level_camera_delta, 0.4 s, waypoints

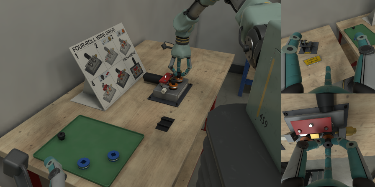R 184 531 1077, -1 100 1, 89 0 46, 20, tips 0 -18 145, 15 9 145, -15 9 145. L -175 319 208, -67 47 58, 46 -35 82, 142, tips 0 82 147, 71 -41 147, -71 -41 147. Base. Camera 624, 0 51 86, 100 0 0

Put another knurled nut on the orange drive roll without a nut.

R501503500500577500488t500499500i501500500m499500500 L500500500 B500500500
